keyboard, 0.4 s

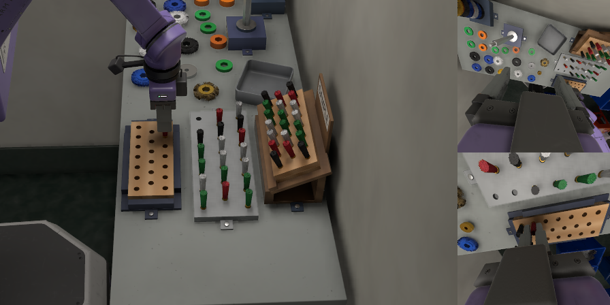R -98 1015 1140, 0 100 0, 6 0 -100, 12. L 58 743 1407, 0 100 0, 12 0 -99, 94. Base. Camera 1082, 2 69 72, 100 -3 0

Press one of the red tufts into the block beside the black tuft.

R> w1 z15
